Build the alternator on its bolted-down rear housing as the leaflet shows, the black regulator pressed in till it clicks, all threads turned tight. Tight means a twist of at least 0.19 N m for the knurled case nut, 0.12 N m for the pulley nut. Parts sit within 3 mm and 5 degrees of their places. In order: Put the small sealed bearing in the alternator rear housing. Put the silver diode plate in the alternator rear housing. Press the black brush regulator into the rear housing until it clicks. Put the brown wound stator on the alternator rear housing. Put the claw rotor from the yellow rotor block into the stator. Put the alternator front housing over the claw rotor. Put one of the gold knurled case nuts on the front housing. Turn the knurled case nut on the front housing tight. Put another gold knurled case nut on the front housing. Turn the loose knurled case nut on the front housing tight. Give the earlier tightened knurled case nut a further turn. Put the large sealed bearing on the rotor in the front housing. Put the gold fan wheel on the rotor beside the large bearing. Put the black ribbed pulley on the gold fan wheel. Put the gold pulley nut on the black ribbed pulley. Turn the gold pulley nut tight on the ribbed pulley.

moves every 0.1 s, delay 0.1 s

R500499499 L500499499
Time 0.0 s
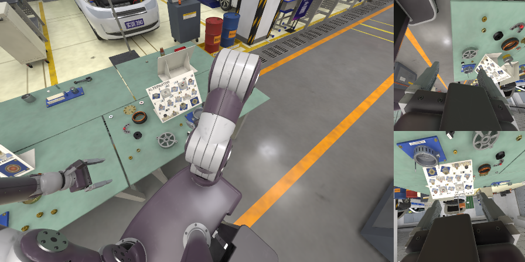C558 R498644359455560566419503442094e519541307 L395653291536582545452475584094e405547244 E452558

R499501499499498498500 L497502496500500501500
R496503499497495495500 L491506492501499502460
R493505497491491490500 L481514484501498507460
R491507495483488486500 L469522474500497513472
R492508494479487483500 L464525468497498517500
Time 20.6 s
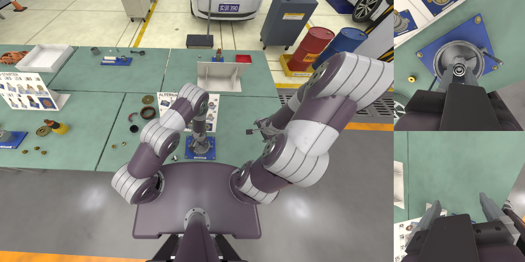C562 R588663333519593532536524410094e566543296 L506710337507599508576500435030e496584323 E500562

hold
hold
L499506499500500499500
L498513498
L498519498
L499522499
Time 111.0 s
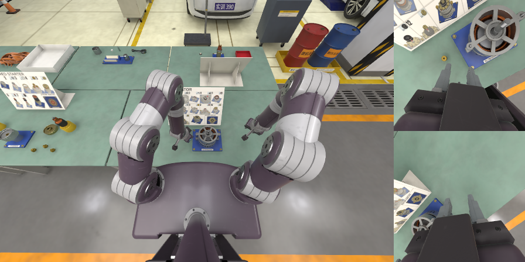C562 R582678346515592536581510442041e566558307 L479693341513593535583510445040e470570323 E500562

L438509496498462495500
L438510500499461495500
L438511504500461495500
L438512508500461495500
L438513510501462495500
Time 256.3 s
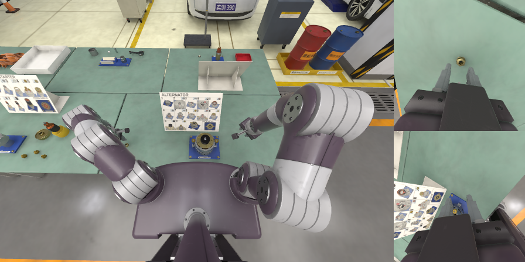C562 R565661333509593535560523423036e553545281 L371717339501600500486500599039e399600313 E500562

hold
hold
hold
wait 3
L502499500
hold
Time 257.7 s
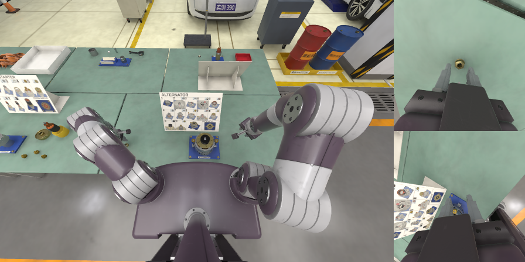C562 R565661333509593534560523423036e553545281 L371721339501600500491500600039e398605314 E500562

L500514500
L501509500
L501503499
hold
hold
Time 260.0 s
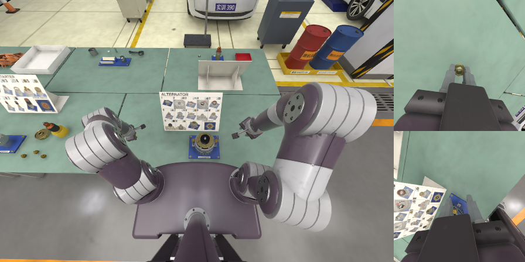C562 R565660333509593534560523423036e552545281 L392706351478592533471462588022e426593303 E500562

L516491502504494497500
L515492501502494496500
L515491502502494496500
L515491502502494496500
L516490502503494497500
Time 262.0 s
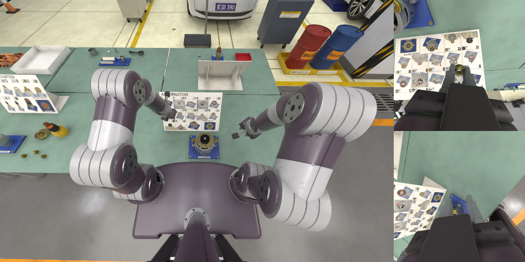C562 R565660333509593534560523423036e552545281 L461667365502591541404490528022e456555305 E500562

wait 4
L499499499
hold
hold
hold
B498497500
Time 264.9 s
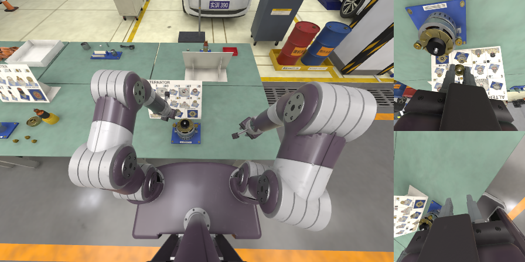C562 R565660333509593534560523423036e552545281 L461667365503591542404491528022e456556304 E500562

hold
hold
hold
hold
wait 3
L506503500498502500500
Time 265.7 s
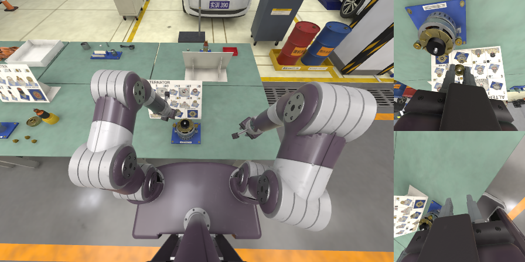C562 R565660333509593534560523423036e552545281 L460667365503591542404491528022e456556304 E500562

L514507501495504500500
L522511502490506501500e513500530
L526514501486507502500e518500540
L530516500481508503500
L532517498476508506500
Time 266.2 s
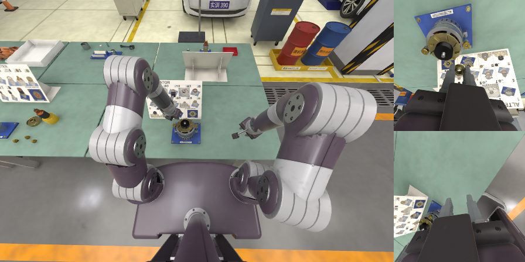C562 R565660333509593535560523423036e552545281 L470672365506596528407495537022e463555320 E500562

L526516498478507508500
L518511499487505504500
L511510498494503501500
L504511499
L500509500
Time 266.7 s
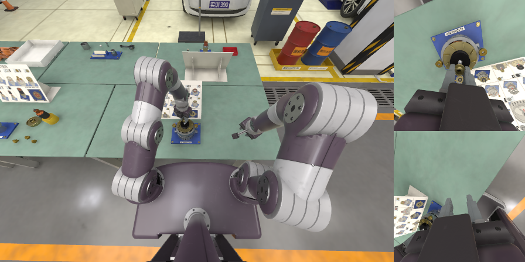C562 R565660333509593535560523423036e552545280 L480680365499600500412500547022e471565328 E500562

hold
hold
hold
hold
hold
hold
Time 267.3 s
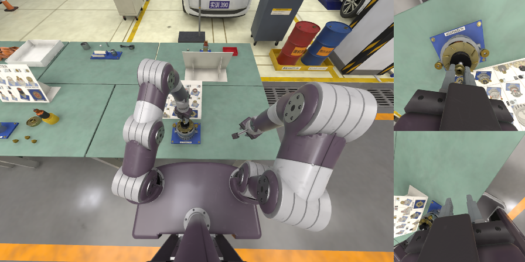C562 R565660333509593534560523423036e552545281 L480682365500600500412500547022e471566328 E500562

L498502500
L497504501500500499500
L497506500
L498507499
L499507499
L500505499500504500500
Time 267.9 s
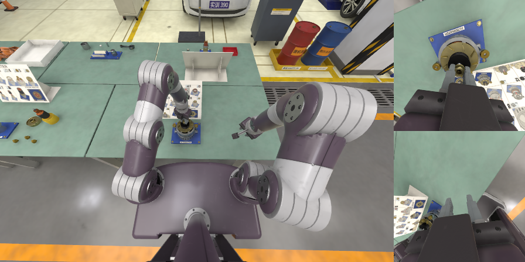C562 R565660333509593534560523423036e552545281 L480685365501600500412501547022e470569330 E500562

L500503499501525500500
L500501499501547500500
L500501500501557500500
L499501500500559500500
L499501500500560500500
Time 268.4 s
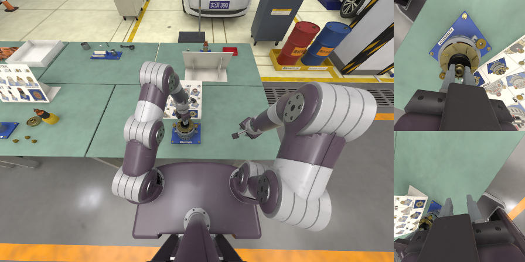C562 R565660333509593534560523423036e552545281 L480686365500600500462500593022e471569330 E500562

L499501499501560500500
L500501499501560500500
L500501499501560500500
L499501499500560500500
L499501500500559500500
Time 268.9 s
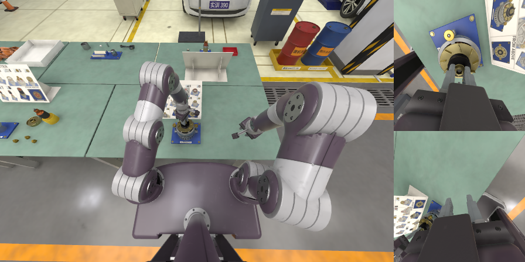C562 R565660333509593534560523423036e552545281 L480686365501600500567499574022e470569330 E500562

L499501499501559500500
L499501499501559500500
L499501499501560501500
L499501500501560501500
L499501500501559501500
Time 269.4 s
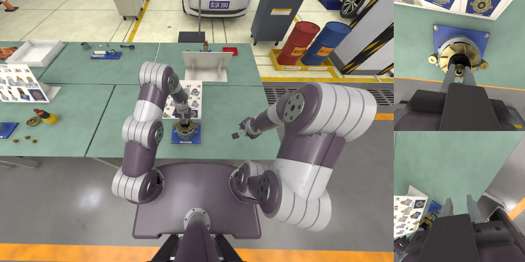C562 R565660333509593534560523423036e552545281 L480686365501600500596499472022e470569330 E500562

L499501499501559500500
L499501499501560500500
L499501500501560501500
L499501500501560501500
L499501500501560501500
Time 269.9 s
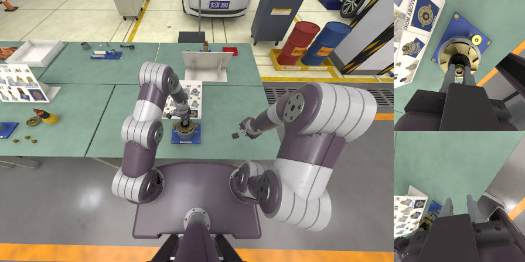C562 R565660333509593534560523423036e552545281 L480687365501600500517500401022e470570330 E500562

L499501499501559501500
L499501499501560500500
L499501500501560500500
L499501500501559500500
L500501499501559500500
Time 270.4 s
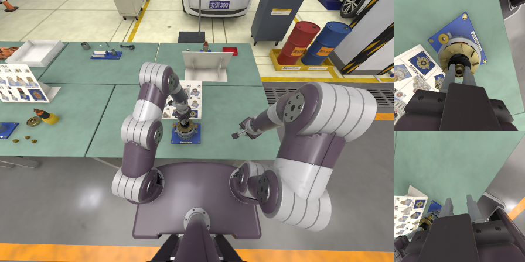C562 R565660333509593534560523423036e552545281 L480687366501600500418501442022e470570330 E500562

L500501499501556501500
L499501499501535501500
L499501500500512500500
hold
hold
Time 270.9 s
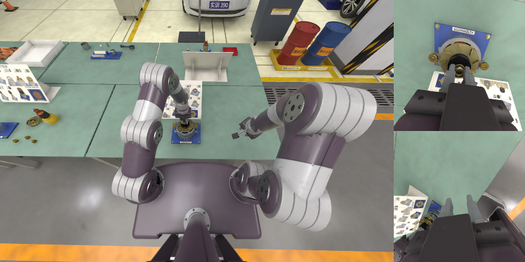C562 R565660333509593534560523423036e552545281 L480687366501600500400501502022e470570330 E500562

R493502502500496500500 L499501499501501500511
R485506505500492499540 L499501499500498500500
R476509506500487498540 L499500500500483500500
R468511506500482498540e493508513 L500499499500468500500
R462513506500479497512e491504526 L500499498500460500500e501500500
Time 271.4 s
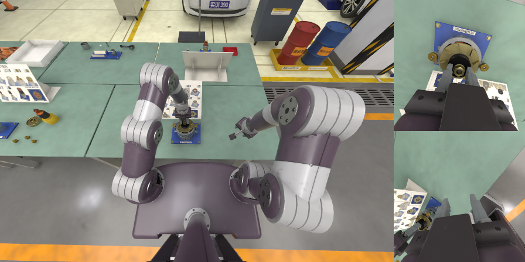C562 R558663335505594535571521433076e550548283 L479687365501600500401501485033e470570330 E500562

R453517507501472495500e485504539 L499499499500453501500e500501499
R442520510501466495500e476508542 L499499500500446501500e500501498
R439518515502464495500e472515532 L500499500500443500500
R439517518504464495500e470518525 L499499498500442500500
R442516521508467496500 L499498498500443500500
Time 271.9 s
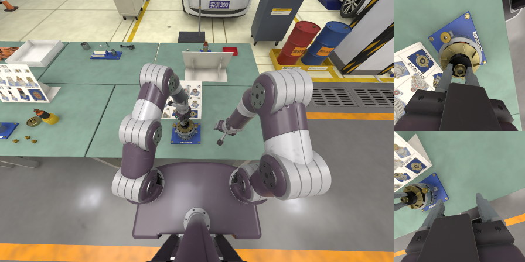C562 R534672340495593536596514476078e541552299 L480687365500600500446500416033e470570329 E500562

R446514523514471498500 L500498498500443500500
R453512521524476502500 L500499498500443500500
R458509518532480507500 L500499499500443500500
R461506514536484510500 L500499499500443500500
R463504510536486511500 L501499499499443500500
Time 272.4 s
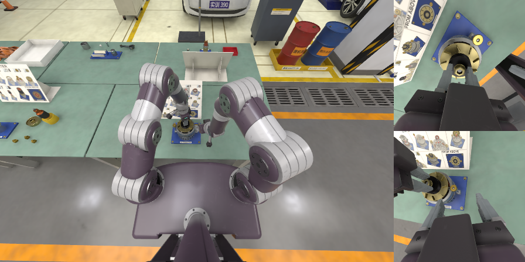C562 R505680354472573562594509532078e525572308 L480687365500600500559500419033e471570329 E500562

R461505505535487511500 L500500499499442500500
R462506501530488510500 L500500499500443500500
R471506497519491506500 L500499499500443500500
R481504495510494503500 L500498499500443500500
R491501497 L501499499500443500500
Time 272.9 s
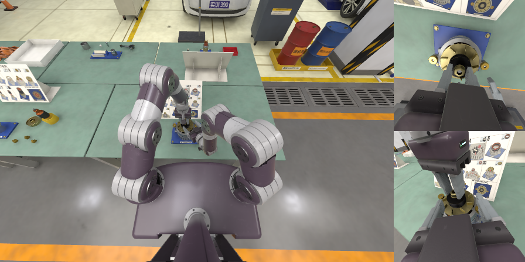C562 R487684356449531580585501553078e516598309 L480687365500600500599500515033e471570328 E500562

R498500498501498500500 L501499499500443500500
R500499499500499500500 L501499499500442500500
L500499499500442500500
L500499499500443500500
L500499499500443500500
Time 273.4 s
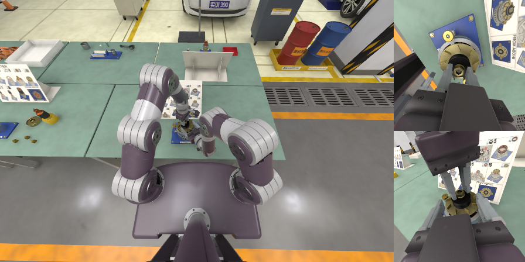C562 R485684355447529580583500555078e516598309 L480687365500600500532500595033e470570329 E500562

L500499499500443500500
L500499499500449500500
L500498499501469500500
L501498499501490501467
L501499499
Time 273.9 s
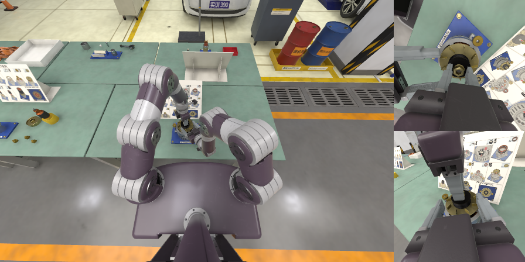C562 R485684356447529580583500555078e516598309 L480686365501600500452500588031e471570328 E500562

hold
hold
L500500499500506500500
L500500499500527500500
L500500499500547500500
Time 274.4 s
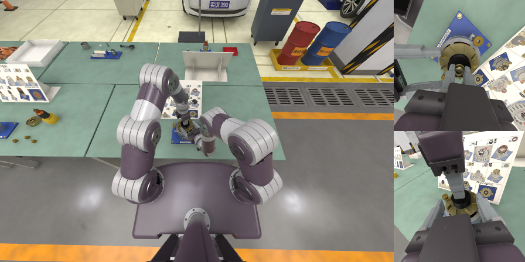C562 R485684356447529580583500555078e516598310 L480686365500600500460500592022e471570328 E500562

L500500499500556500500
L500500499500557500500
L500500499500557500500
L500500499500558501500
L500500498500558501500
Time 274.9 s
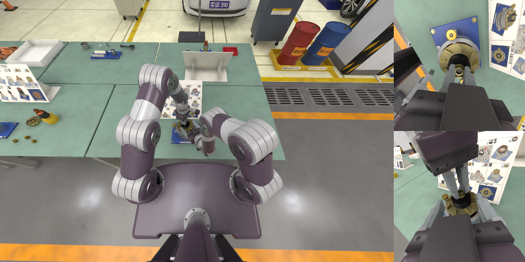C562 R485684356447529580583500555078e516598310 L480686365501600500560499580022e470570328 E500562

L500500498500558501500
L500500499500557501500
L499500499500557501500
L499500499500557501500
L499500499500558501500
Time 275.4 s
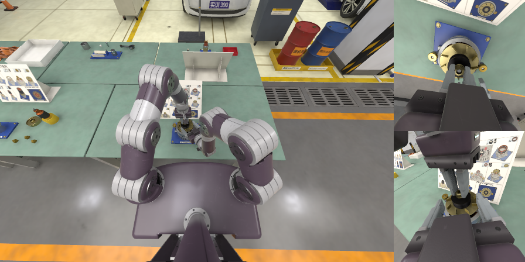C562 R485684356447529580583500555078e516598310 L480686365501600500599499484022e470570328 E500562

L499500499500558501500
L499500499500557501500
L499500499501557501500
L499500499501558501500
L499500499501557501500
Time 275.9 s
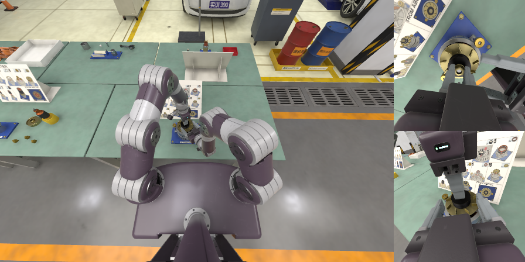C562 R485684356447529580583500555078e515598310 L480686365501600500531500405022e470570328 E500562

L499500499501557501500
L499500500500558501500
L499500500500558501500
L499500500501557500500
L500500499501558500500
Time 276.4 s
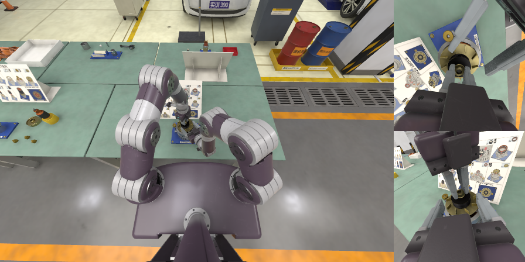C562 R485684356447529580583500555078e516598310 L480687365501600500430500429022e470570328 E500562

L500500499501558500500
L500500500500552500500
L500500500500530500500
L500500499501510501511
hold
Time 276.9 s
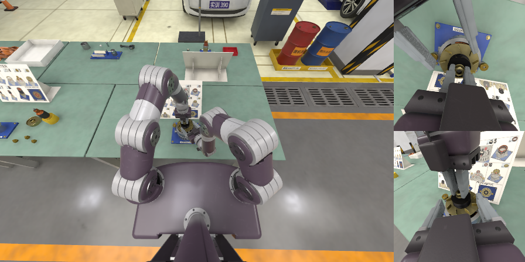C562 R485684356447529580583500555078e516598310 L480687365501600500400501503022e470571328 E500562

hold
hold
hold
hold
hold
L500499499500496500500
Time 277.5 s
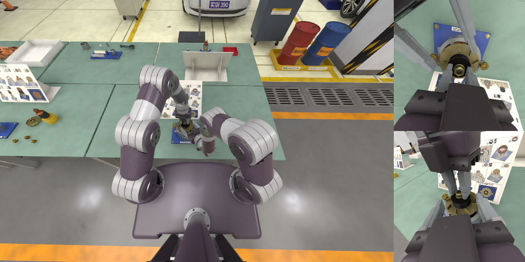C562 R485684356447529580583500555078e516598310 L480687365500600500400500503033e471571328 E500562

L500499499500476500500
L500499499500454500500
L500499499500444500500
L500499499500443500500
L500499499500442500500
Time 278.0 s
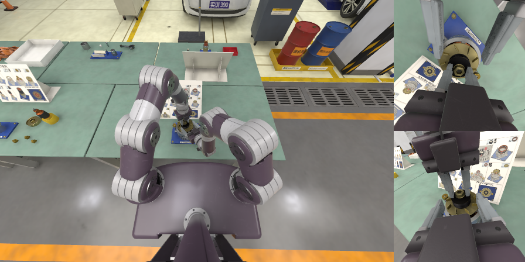C562 R485684356447529580583500555078e516598309 L480687365500600500421500439033e470571328 E500562

L500499499500442500500
L500499499500443500500
L500499499500443500500
L500499499500443500500
L501499499500442500500
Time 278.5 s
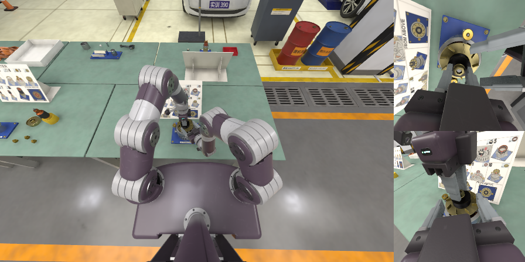C562 R485684356447529580583500555078e516598309 L479687365500600500528500404033e470571328 E500562

L501499499500443500500
L500499499499443500500
L500499499499442500500
L500499499500442500500
L501499499500443500500
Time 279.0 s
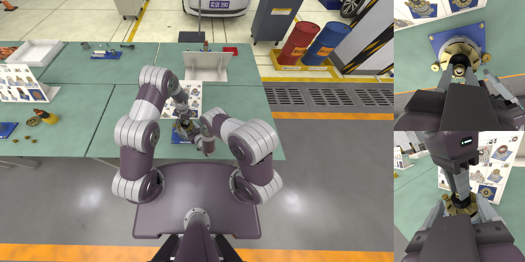C562 R485684356447529580583500555078e516598309 L480687365500600500598500481033e470571328 E500562

L501499499500443500500
L500499499500443500500
L500499499500443500500
L500499499500443500500
L500499499500443500500
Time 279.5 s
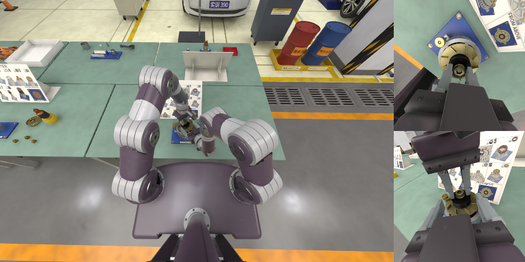C562 R485684356447529580583500555078e516598309 L480687365500600500563500578033e470571328 E500562

L500499499500443500500
L501499499500442500500
L501499499500443500500
L500499499500447500500
L500500499500467501500
